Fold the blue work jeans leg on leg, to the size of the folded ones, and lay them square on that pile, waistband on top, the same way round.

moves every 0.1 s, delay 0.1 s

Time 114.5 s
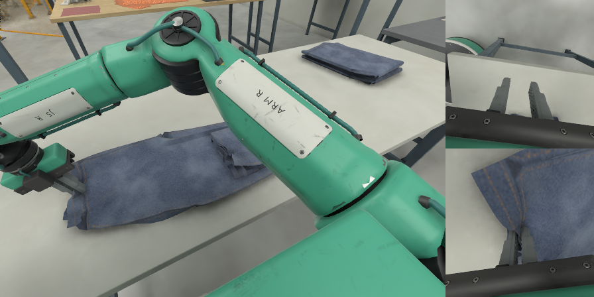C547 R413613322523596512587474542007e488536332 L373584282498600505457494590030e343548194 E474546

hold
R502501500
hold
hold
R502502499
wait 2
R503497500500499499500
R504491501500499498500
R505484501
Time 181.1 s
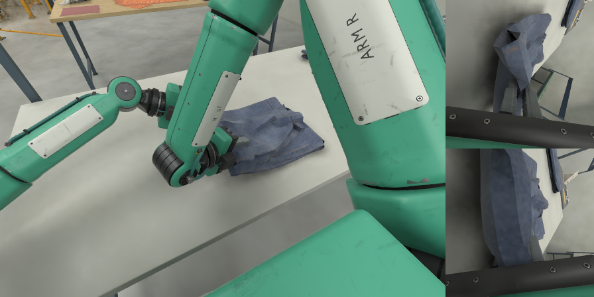C547 R515601349568539562536408518018e520498330 L491592367587544520540411520009e383586287 E474546

R500499499500500500491
R500499499500500500492
R501499498500500500492
R500498498500499500492
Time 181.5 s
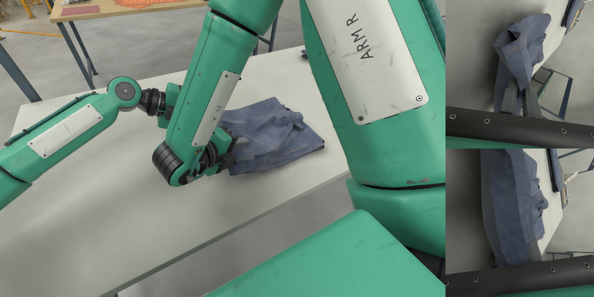C547 R515601349568539562536408518015e520498330 L491592367587544520541411520009e383586287 E474546

R500498499
hold
hold
L500500499500500500523
L501501500
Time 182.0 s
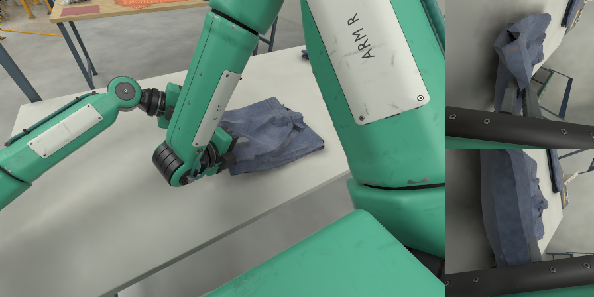C547 R515601349568539562536408518015e520498330 L491592367587544520541411520011e383586287 E474546

L501503500501501499500
L501504501502501498523
L501504501502500498500
L501504501502499498500
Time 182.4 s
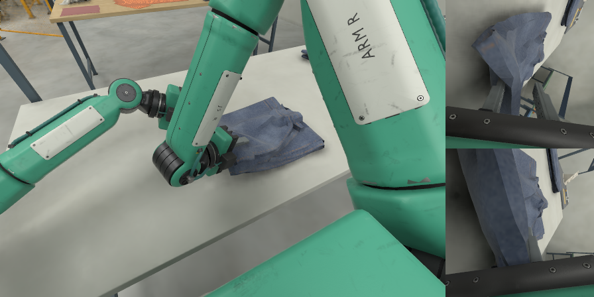C547 R515601349568539562536408518015e520498330 L491593368588543519540410519053e384588287 E474546

L501504500501500497500
L500505501501500497524
L501504501502500497500
L501504501502500497500
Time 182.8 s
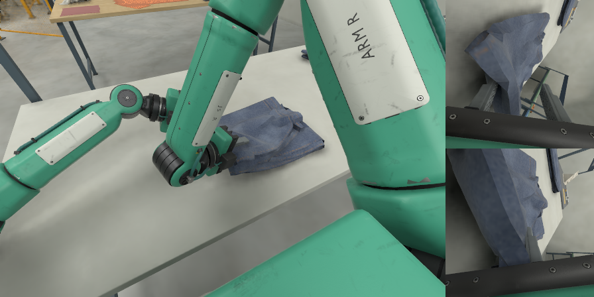C547 R515601349568539562536408518015e520498330 L491595369590539521536408518076e384591286 E474546

L501503501502500497500
L501503502501500497500
L502504502501500497516
L501504502502500497500
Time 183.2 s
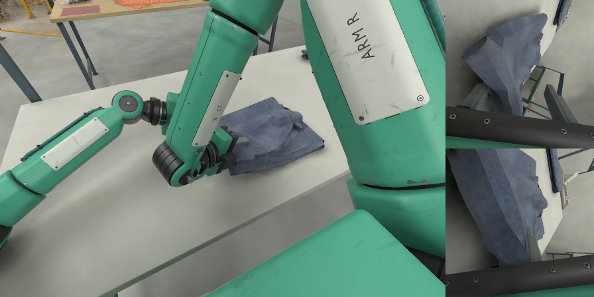C547 R515601349568539562536408518015e520498330 L491597370591535521532407515079e385596285 E474546

L501504502502500497500
L501503502
L504506500500500498500e505506501
L499499499500500500500e501501500
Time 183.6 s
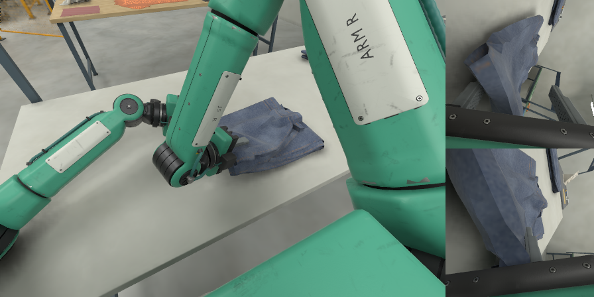C547 R515601349568539562536408518015e519499331 L491598371592532523529405513095e386599285 E474546

Le500501500
hold
L500500499
hold
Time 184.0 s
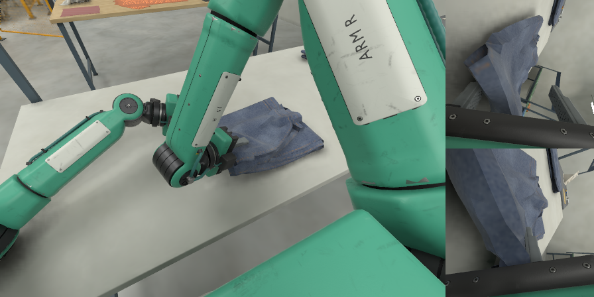C547 R515601349568539562536408518015e519499331 L491597372592532523530405512095e386598285 E474546

L500499499
Le499497501
Le497493501
Le496490501
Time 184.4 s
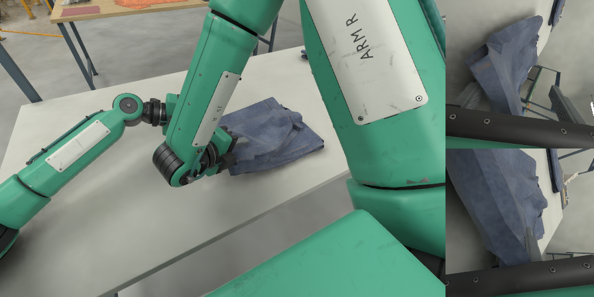C547 R515601349568539562536408518015e520498330 L491598371592532522529405513095e386597285 E474546

hold
hold
hold
hold
hold
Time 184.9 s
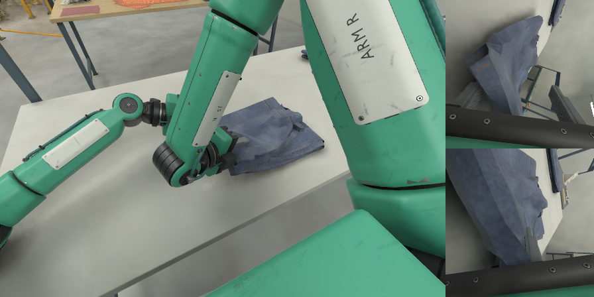C547 R515601349568539562536408518015e520498330 L491598371592532523529405513095e385595285 E474546

Le497490502
Le491474503
Le490466504
Le492465504
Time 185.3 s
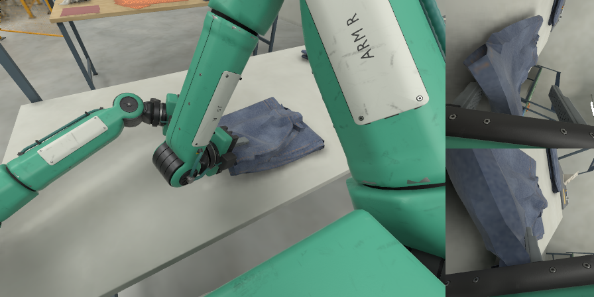C547 R515601349568539562536408518015e520498330 L491597371592532523529405513095e383590286 E474546

Le495465505
Le497468504
Le500469505
Le501469504
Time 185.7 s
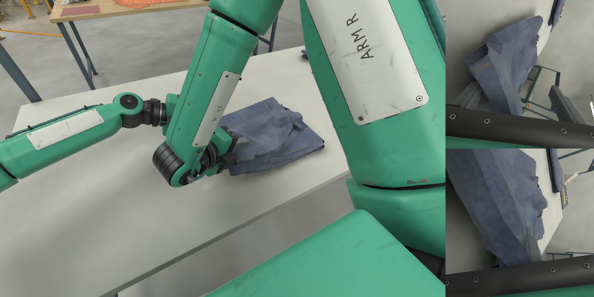C547 R515601349568539562536408518015e520498330 L491598371592532523529405513095e381576287 E474546

L500499499e502472503
Le502480502
hold
L500500499
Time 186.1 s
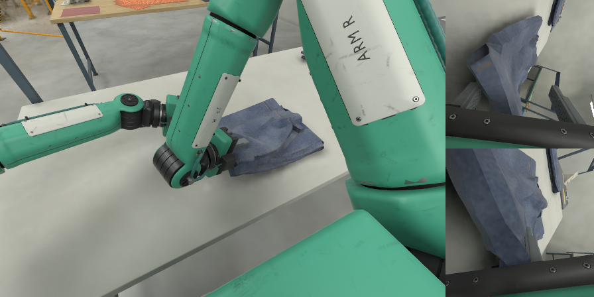C547 R515602349568539562536408518015e519499331 L491598371592532523529405513095e381564289 E474546

hold
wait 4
R500500499 L500500499
Re496501503 Le501499501
Re494500505 Le502497501
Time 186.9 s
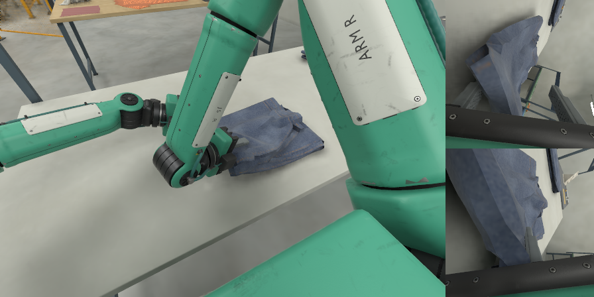C547 R515601349568539562536408518015e519499331 L491598371592532522530405513095e381564289 E474546

Re492498506 Le502497501
Re490499507 Le502498501
Re490499508 Le502497501
Re491500511 Le503497501
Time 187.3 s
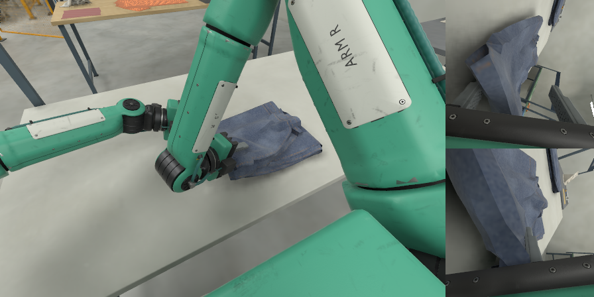C547 R515607349568539562536408518015e515503333 L491604371592532522529405513095e382567289 E474546

Re494503515 Le503496501
Re497504517 Le503496500
Re498505517 L501500498e503498500
Re498505515 Le504500499
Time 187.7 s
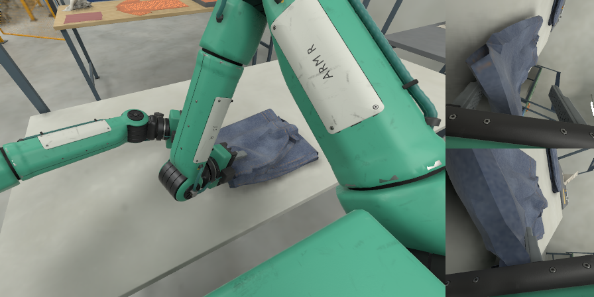C547 R515616349568539562536408518015e514513339 L491613371592532522529405513095e382574289 E474546

Re498505514 Le504501499
Re499505513 Le504501498
Re500505512 Le505502498
Re500504510 Le505502498
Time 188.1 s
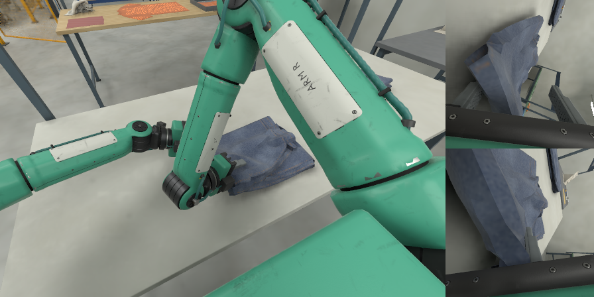C547 R515624349568539562536408518015e513522344 L491621371592532523529405513095e383581288 E474546

Re500503508 L500498499e505502498
R500498498e500503507 Le504502498
Re501502505 Le504501499
Re500501504 Le504501499
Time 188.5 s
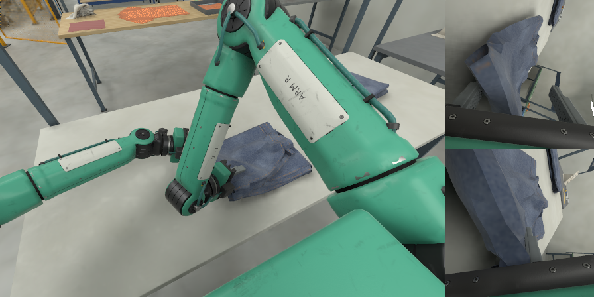C547 R515631349568539562536408518015e513531347 L491628371592532522530405513095e385589287 E474546

L501498499
hold
hold
hold
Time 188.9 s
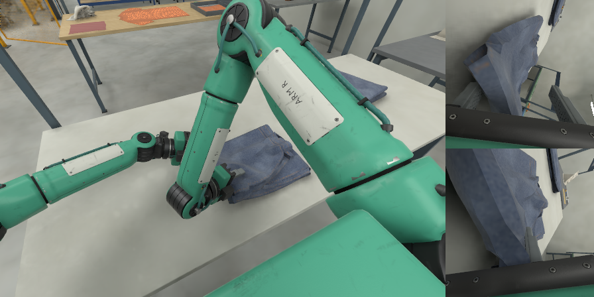C547 R515634349568539563536408518015e513534348 L491630371592532523530405513095e385591287 E474546

hold
hold
R501497499500500501500 L500500499
R501495499 L499501499499500501500
R501493499499501502500 L499502499498500502500
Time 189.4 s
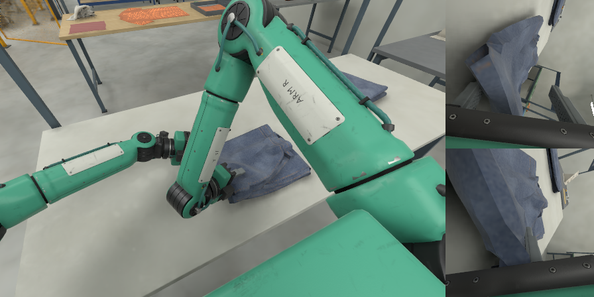C547 R516633349568539562536409518015e514533348 L491631371592532522530406513095e385591287 E474546

R501493499499501502500 L499501499497500502500
R501492499499500502500 L500502499498500502500e503501502
R500492499500499502500 L501502499499500502500e503503501
R500492499500500502500 L501502499499500502500
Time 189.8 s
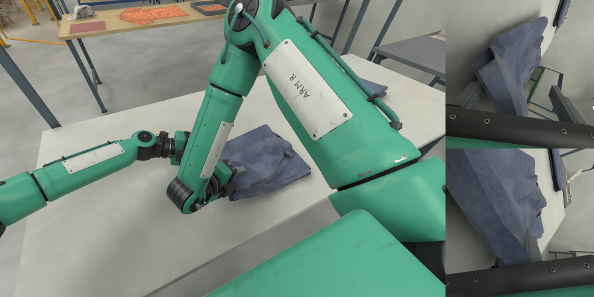C547 R516630349567542561538410519015e516530348 L491632371591535521532407516095e385590287 E474546

R501493499500500502500 L501501500499500502500
R501493499 L501501500
R501493500500500502500 L502501499500500502500
R500493499499500502500 L504501499e505502503
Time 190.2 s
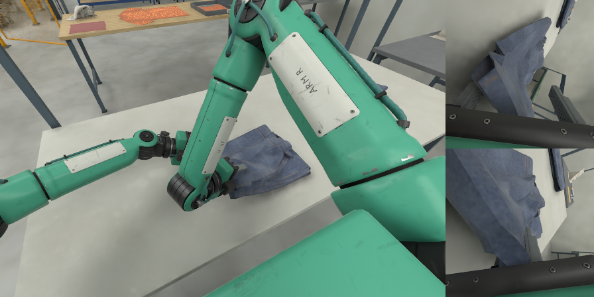C547 R516628349566543561540411520015e518528348 L491633372590538521534408517095e386589288 E474546

R500493499 L505500500499500501500e506505502
R501493499 L506500500499500501500
R501494499500500501500 L506500501
L506500501
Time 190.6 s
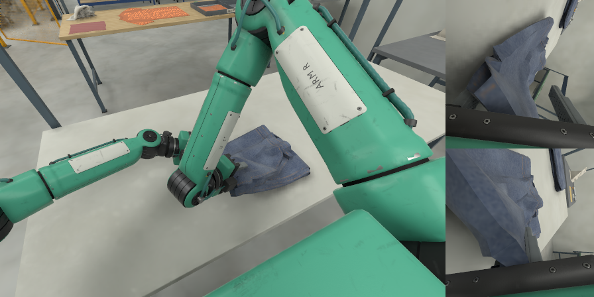C547 R517626349566545561542411520015e521525348 L493633372590539521536409518095e388590289 E474546

L506499500e506506502
R499498499 L506499500e505507501
L506499500e506507502
L506499500e506505502
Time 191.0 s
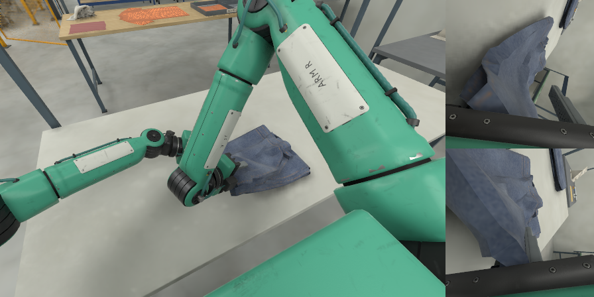C547 R517625349566545560542412521015e522524348 L496633373589540521536409518095e390591290 E474546

L506498500e506505502
L506498501e507506502
L505499501e506506501
L506499500e506506501
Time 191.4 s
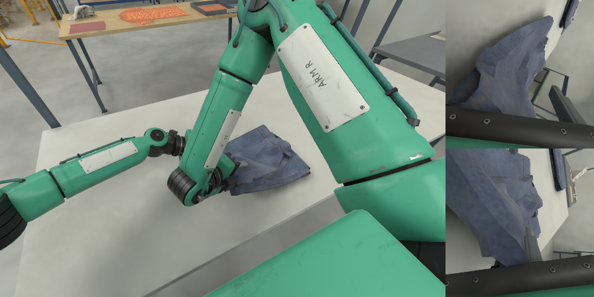C547 R517626349566545560542412520015e522524348 L498633373590540521536409518095e392592290 E474546

L506499500e506505502
L507499500e507505502
L506499500e506505501
L506499500e506505501
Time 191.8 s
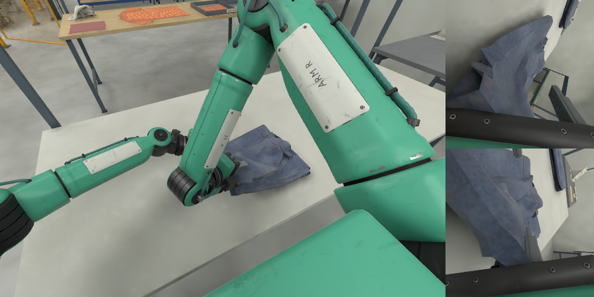C547 R517626349566545560542412520015e522524348 L501634374589540521536409518095e394594291 E474546

L506498500e506504502
L506498500e507506502
L506498500
L506498500
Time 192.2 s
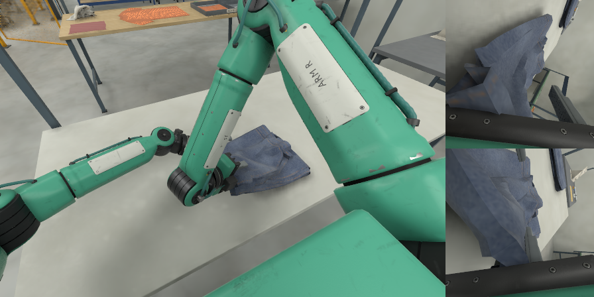C547 R517626349566545560542412520015e521524348 L503633374589540521536409518095e395595291 E474546

L505498500
L503499500
L501499499
hold
